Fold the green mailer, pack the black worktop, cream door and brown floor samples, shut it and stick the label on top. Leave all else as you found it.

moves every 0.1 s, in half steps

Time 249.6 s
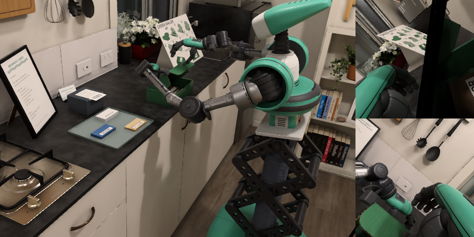C527 R507630655446583514420444521051t515514624i521580625m504580625r488581622l473583610e588634713 L480667675509588546483547413040t515481624i521425625m504425626r488425622l472422609e522655572

R506514499505498529500
R508520498504498518500
R510526497503498510500 L500500500
R509530496501500506500
R509532496
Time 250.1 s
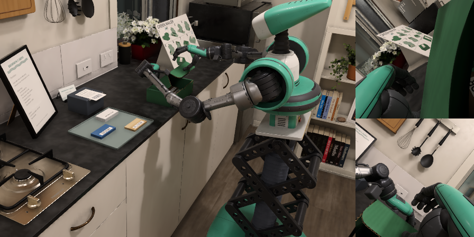C527 R509635654435575516428433518051t515514624i521580625m504580625r488581622l473583610e594640716 L480667675509588546483547413040t515481624i521425625m504425626r488425622l472422609e522655572

R507532496
R505534497e511510504
R504534498
R502532499
R498532501501500502500
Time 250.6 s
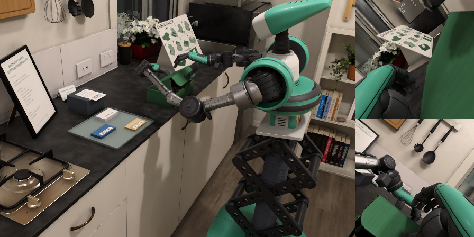C527 R510644654435575516427434518052t515513624i521580625m504580625r488581622l473583610e596643716 L480667675509588546483547413040t515481624i521425625m504425626r488425622l472422609e523655572

R495530503
R487522506500500504500
R480514510500500504500
R480514510500500496500
R482516509497500484500 Lt502501500
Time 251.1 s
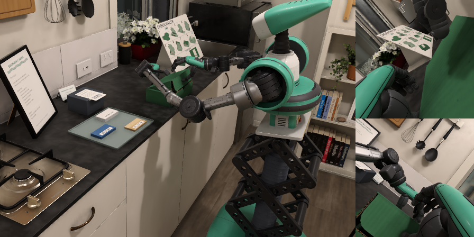C527 R507649655437576516427435518054t515511624i521580625m504580625r488581622l473583610e597646716 L480667675509588546483547413040t513481624i521425625m504425626r488425622l472422609e522655572

R483520506493500472500t500503500e485486496
R483524506492500466500t500504500e481482494 Lt503501500
R487526504491500464500e480486492
R490524503491500464500t499506500 Lt504501500
R494522501493500468500t499507500
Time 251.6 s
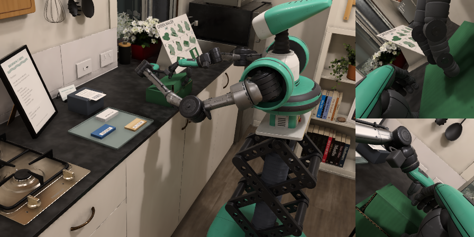C527 R505656656463592509410462522055t515510624i521580625m504580625r488581622l473583610e593643714 L480666675509588546483547413040t513481624i521425625m504425626r488425622l472422609e522655573

R496516500494500474500t499508500
R498510501497500484500 Lt504501501
R498502501t499508500 Lt505501501
hold
Rt499508500
R498498501500500500500t499508499
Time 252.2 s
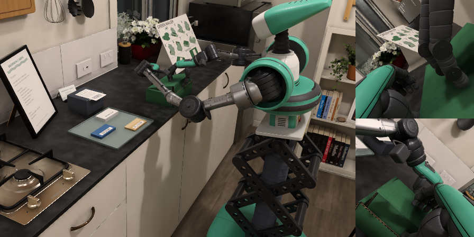C527 R505658655472596507407471523053t515512625i521580625m504580625r488581622l473583610e591642713 L480666675509588546483547413041t514481625i521425625m504425626r488425622l472422609e522655573

R500500500497500490500
R502500499497500479500 Lt505501500
R504502498494500470500
R504506496491500464500
R506512495492500466500 Lt504500500
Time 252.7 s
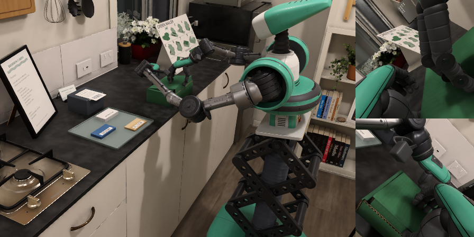C527 R507659655494600501403494524052t515515624i521581625m504582625r488581622l473583610e586640710 L480667675509588546483547413042t517482625i521425625m504425626r488425622l472422609e522655572

R508518494493500472500t500505500e486492489 Lt502500500
R506516495t500504500m500497500 Lt501499500
R504508498499500494500t501497501i500499500 Lt499499500
Rt500495501i500498500m500498500 Lt498499500
Rt500495500 Lt498499500
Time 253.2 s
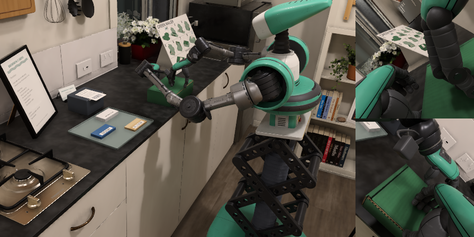C527 R508661654503600499403503524050t515516625i521581625m504580625r488581622l473583610e584639708 L480667675509588546483547413041t517481625i521425625m504425626r488425622l472422609e523655572

Rt500497500 Lt498500500
R502506499 Lt498500500
R502510499
R502514499
R500514500i500497500m500501500
R501518502
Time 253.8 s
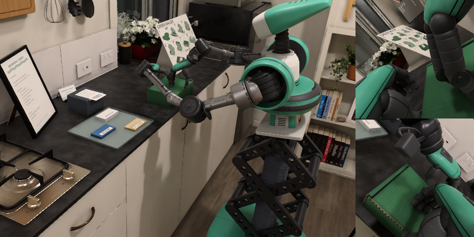C527 R508662654502600499403502524051t515514625i521580625m504579625r488581622l473583610e585640708 L481666675508588546483547413040t515481625i521425625m504425626r488425622l472422609e523655572

R503522501i501498500m500502500
R500500500499500498500
Rm500503500
hold
R500500500501500497500m500501500
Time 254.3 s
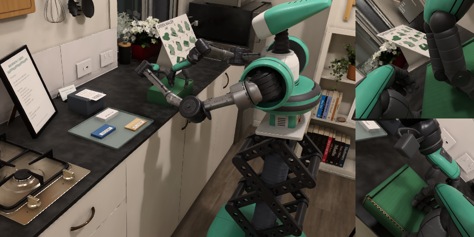C527 R508662654502600499403502524051t515514625i522579625m504581625r488581622l473583610e585640709 L480667675509588546483547413040t515481625i521425625m504425626r488425622l472422609e523655572

Ri500501501
hold
R502494499t500504500i499496500m500497500r500496500l500498500 L498490501t500496500i500504500m500504500r500504500l500503500
R503472501t500505500i499494500m500496501r500495500l500497500 L491464504t500494499i500503499m500502499l500504500
R501448506m500495501r500495500 L485436501t500499500i500501500m500501500r500501500l500500499
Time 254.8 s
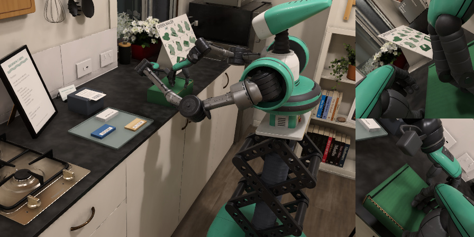C527 R508660654503600499403503524046t515516625i521576626m504579625r488578622l473581610e584639708 L480664676509588546483547413035t515478625i521428625m504428625r488428622l473425609e522653573

R501436520502498508500t500505500i500494500m500495500r500495500l500497500 L484420481500496500500t500497500i500502500m500501500r500501500l500502500
R502440539504498518500t500504500i500494500m500494500r500495500l500497500 L485424456498492501500t500491498i500505499m500503499l500501500
R504460558507500528500t500504500i500494500m500494500r500495500 L488442426496488500500t499500500i501500500m499500500
R506480575509500531500t500505500i500494500m500495500r500494500l499497500 L493460403496486500500t500502500i500499500m499500500
R512492583507494532500t500505500i500494500m500494500r500495500l499497500e592510560 L494470394496486500500m500499501
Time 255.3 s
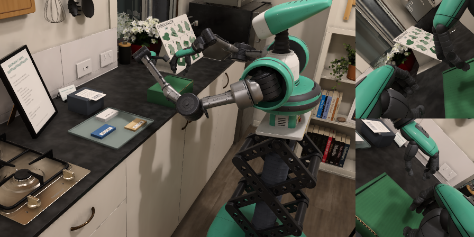C527 R508648666485599504404485523031t515522625i521567626m504570626r488570622l473577610e592637716 L476647662504589544490545411031t515475624i521429625m504429625r488428622l473426609e519650563

R519492584505488529500t500505500i500494500m500494500r500494500l500497500e605506560 L493472392496484500500
R535492576503478516500t500505500i500494500m500494500r500494500l500496500e612498552 L489476396498478501500t500501500e509502406
R549494567502468504500t500505500i500493500m500494500r500494500l500496500 L484482405501474502500
R553494558499462498500t500505500i500493500m500494500r500494500l500496500 L478490424506468504500
R552498557498462496500t500505500i500493500m500494500r500494500l500495500 L475500441508464503500
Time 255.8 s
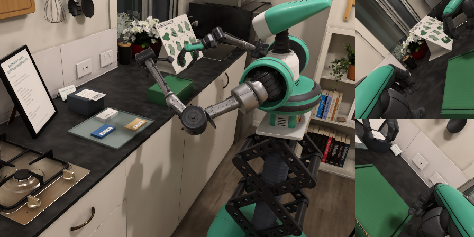C527 R517646685472596502404472501014t515530625i521557626m504561626r488561622l472571610e621635728 L472642637493589545509545411033t515477624i521429625m504429626r488428622l473426609e522652540

R552496557499464494500t500506500i500493500m500494500r500494500l500495500 L473502449509464505500
R552496557499464494500t500506499m500494499r500494500l500495500 L473500451507464505500
R552494557497462495500t500506499m500494499r500494500l500494500 L473500451508464507500
R552496555497464495500t500505500m500495500l500494500 L475500450508462507500
R544496548498468496500l500494500 L473502451509462505500
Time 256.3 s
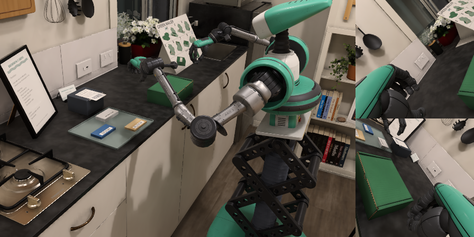C527 R531645699476597494408475470000t515538624i521551626m504552625r488552622l472563610e642629730 L464642624473585546535553423033t515477624i521429625m504429626r488428622l473426609e530654525

R533496535498474496500t500504500m500498500l500494500 L473502451509464505500
R519498520t500502499i500498499l500493500 L473502451510464506500
Rt501511496i500493497m500497498l500493500 L473502451508462507500
R500500500t502522491i499487495m500494497 L473500451507462505500
Rt502521491i499488495 L472500452507462505500
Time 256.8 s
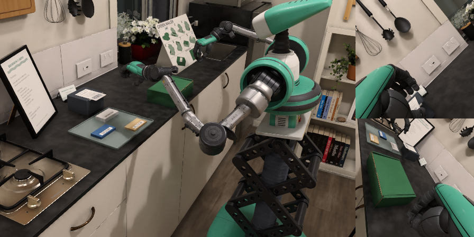C527 R536644704478597491411477460000t515542623i521551626m504549624r488551622l472553610e645628730 L456642610454579540555561443033t515477624i521429625m504429626r488428622l473426609e537656517

Rt502510496i499493497m500498499 L473502453509462505500
Rt501500500i500498499m500500501 L473504455509464505500
Rt501499500 L478502460507468505500
L482502469504474504500
Rm500500499 L489502483
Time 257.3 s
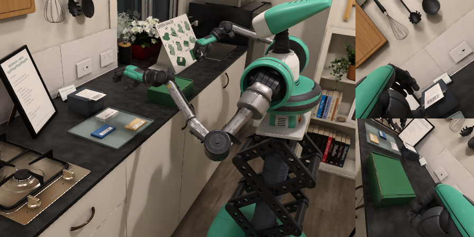C527 R536644704479597491411477460000t515541624i522551626m504549625r488551622l472552610e645628730 L450642600441575531566566464033t515477624i521429625m504429626r488428622l473426609e542663519

Rt500502499
hold
L500500500500498500500
hold
L501498502500500500500
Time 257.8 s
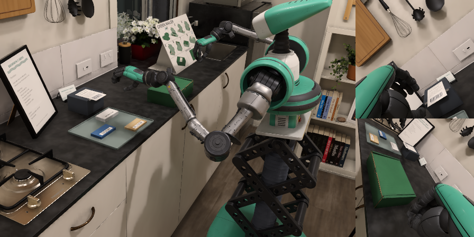C527 R536644704479597491411477460000t515541623i522551626m504549624r488551622l472552610e645628730 L448643598440574529567567468033t515477624i521429625m504429626r488428622l473426609e542664519

Le497490490
Le494464470
Le490438453
Rt501503500i499497499 Le490426452
Le490426458
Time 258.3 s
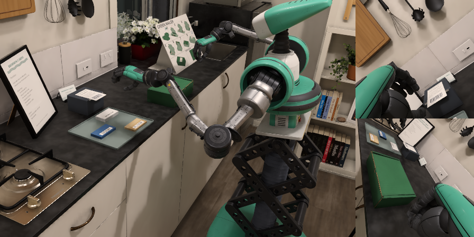C527 R536644704479597491411477460000t515541623i522551626m504549624r488551622l472552610e645628730 L448643598440574529567567467033t515477624i521429625m504429626r488428622l473426609e540654512

L501498502e492428466
Le493432472
Le496438478
Le497450484
L501498497e498454487
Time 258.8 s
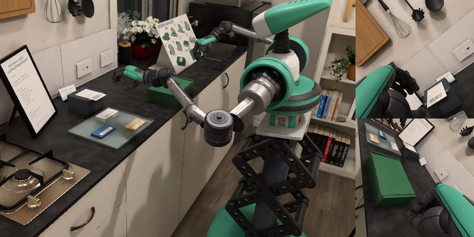C527 R536644704479597491411477460000t515542624i521551626m504550624r488551622l472552610e645628730 L449642599440574529567567468033t515477624i521429625m504429626r488428622l473426609e539637505

Le498464492
hold
hold
hold
Rt501502499 L482524509503500505500
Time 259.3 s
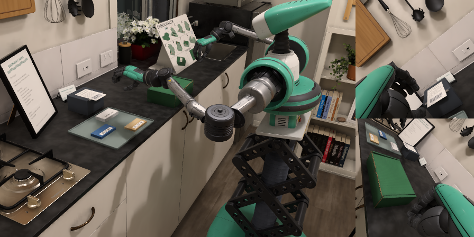C527 R536644704479597491411477460000t515542624i521551626m504550624r488551622l472552610e645628730 L449643598440575529567567468033t515477624i521429625m504429626r488428622l473426609e539633504

L465550519506500513500
L452572526508500516500
Ri500497499 L449576527509500518500
L449566527509500518500e493580553
L452550526508500516500e494572556
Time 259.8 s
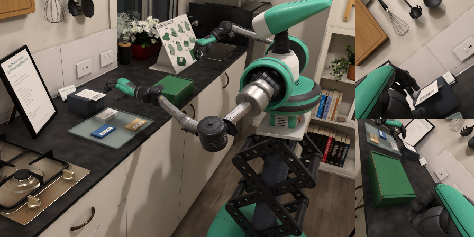C527 R535644704479597491411477460000t515542624i522551626m504550624r488551622l472552610e645628730 L437658605431564533558577472033t515477624i521429625m504429626r488429622l473426609e536650514

L456530524507500514500e495560554
L461520519504500513500
L461510519504500512500
L464508518504498509500
L478504511
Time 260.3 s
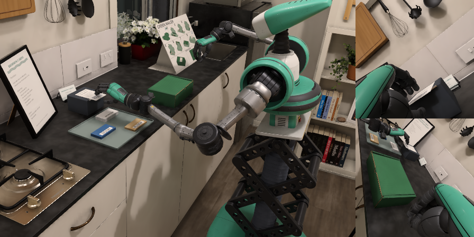C527 R535644704479597491411477460000t515542624i522551626m504550624r488551622l472552610e645628730 L425663610424554536549584476033t515477624i521429625m504429626r488429622l473426609e534662527

hold
Ri499497499 L499498498501500502500
hold
hold
Lt500498500i500502500m500503499r500503500l500503500
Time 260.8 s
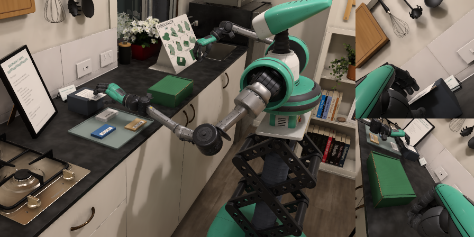C527 R536644704479597491411477460000t515541624i521551626m504550624r488551622l472552610e645628730 L424663611424553536548585477033t515477624i521429625m504429626r488429622l473426609e534664529

Lt500496500i500504500m500506499r500505500l500505500
Lt500496500m500505500l500505500
Lt500496500i500504500m500504500r500505500l500505500
Lt500496500i500504500m500504500r500505500l500505500
Li500504500m500505500r500505500l500505500
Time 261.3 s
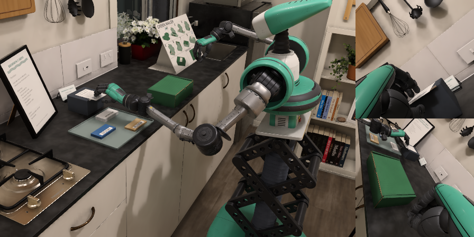C527 R536644704479597491411477460000t515541624i521551626m504550624r488551622l472552610e645628730 L424663611423553536548585477021t515471624i521435625m504436625r488436622l473434609e534664529

Lt500496500i500504500r500505500l500505500
Lt500496500i500504500m500504500r500505500l500505500
Li500504500m500505500r500505500l500505500
Lt500496500i500504500m500505500r500505500l500505500
Lt500496500i500504500m500505500r500505500l500505500
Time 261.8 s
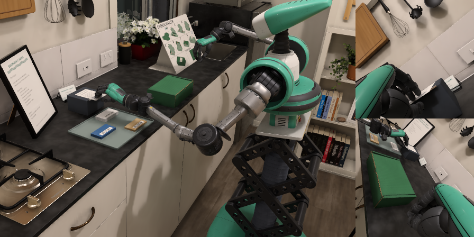C527 R536644704479597491411477460000t515541624i521551626m504550624r488551622l472552610e645628730 L424663611424553536548585477009t515466624i521441625m504443625r488444622l473442609e534664529

Lt500496500i500504500m500505500r500505500l500505500
Lt500496500i500504500m500501500r500504500l500504500
Lt500496500i500505500r500503500l500503500
Lt499496500i500505500m500499499
Lt500495500i500500499r500501500
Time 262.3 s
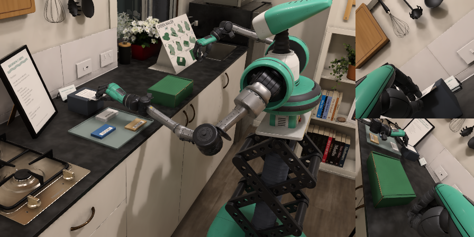C527 R536644704479597491411477460000t515541624i521551626m504550624r488551622l472552610e645628730 L425663611423553536548585477003t515462625i521445626m504444625r488448622l473447609e534664529

Rt500502499 Lt500497500i500502500m500501500l500501500
Ri500498499 Lt500493497i500505498m500502499r500502499l500502500
Lt501489495i499509497m500504499r500503499
Ri500498499 Lt501485494i499510496r500503498
hold
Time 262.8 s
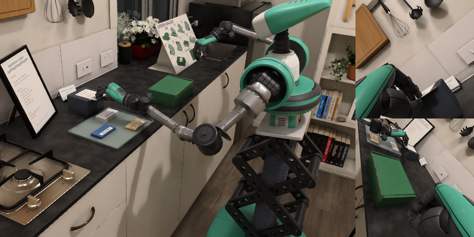C527 R536644704479597491411477460000t514541623i521551625m504550624r488551622l472552610e645628730 L425663611423553536547585477000t515461624i521446626m504445625r487448622l473449609e534664529

Li500508497
Lt501487495m500503499
hold
hold
R490500503499492503500 L498490501
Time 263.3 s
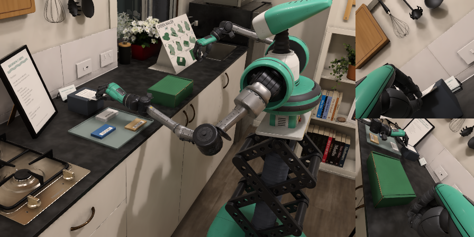C527 R536644704479597491411477460000t514541623i521551625m504550624r488551622l472552610e645628730 L425663611423553536547585477000t515460624i521446626m504445625r487449621l473449609e534664529

R480500505498484505500t501503500i499497499 L496476502
R474500506496480506500 L495464503
R474500506495480507500 L495460503501500502500
R475500508495478507500 L498452501503500505500
R475500508496478506500e462514499 L502448499504500507500
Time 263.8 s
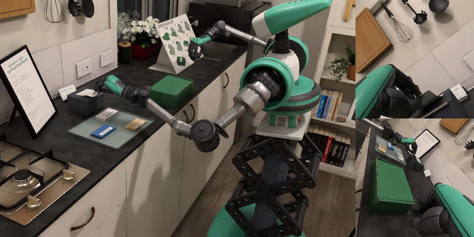C527 R529644706475595483422470445000t514542624i521552626m504550625r488551622l472552610e637633730 L423653611422551537546586478000t515458623i521447625m504446625r487450620l473449609e532659528

R475498508496480506500 L507444496505500511500t501491497i499508497m501503498e498488492
R478498506496484506500t501502499i500497499 L516448492506500513500e506500490
R487500502497490504500 L540458487509500518500e527524482
R496500500 L566474485510500520500e548544479
L584484503508500516500
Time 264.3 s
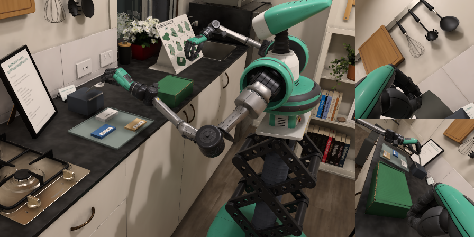C527 R525644706474594478429466439000t514542624i521551626m504550625r488551622l472552610e630635730 L433642609416537540534593484000t515458623i521447625m505446625r488450620l473449609e536662524

L591492531505500511500
L590498552
L586502562e513524513
L586502565501500502500e510522520
L587504564e511526526
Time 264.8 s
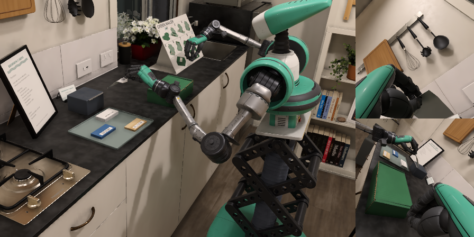C527 R525644707474594478429466439000t514542624i521551626m504550625r488551622l472552610e630635730 L456641623415533540530594486000t515458623i521447625m505446625r488450620l473449609e543670526

L589502563e512530534
L587502564500500500500e513532540
L587500564e514532547
L587500564501500502500e516532550
Ri500496499 L586502562e518534554
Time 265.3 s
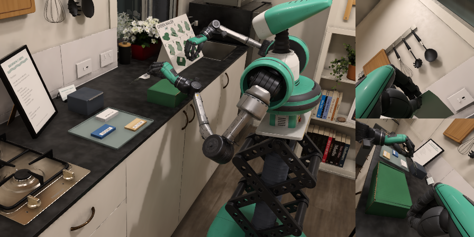C527 R525644706474594478429466439000t514542624i521551626m504550625r488551622l472552610e631635730 L479642639414533540529595486000t515458623i521447625m505446625r488450620l473449609e546678536

L586502562e520532559
L586502562500500500500e522530563
Ri499497499 L586500562e525526564
L586502562501500502500e526522567
L584502561e528518566
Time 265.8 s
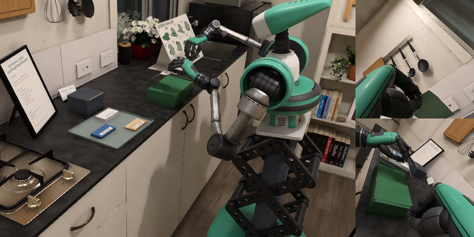C527 R525644706474594478429466439000t514541624i521551626m504550624r488551622l472552610e630635730 L502642656414532539529595487000t515458623i521447625m505446625r488450620l473449609e552685553

L574502555e527514560
L561500543500500500500e522510549
L537502524t502491497m500504498e514504529
L513500509
Ri500498499
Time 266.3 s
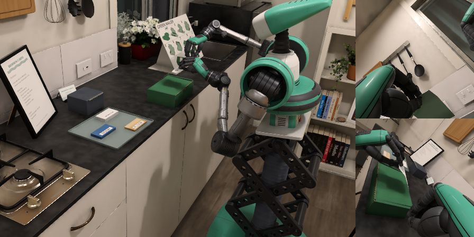C527 R525644707474594478429466439000t514541624i521551626m504550624r488551622l472552610e631635730 L513642663414531539528595487000t516458623i521447625m505446625r488450620l473449609e557688563

hold
hold
hold
R485502487505504493500 L490522507
R467504474511508486500 L483544511
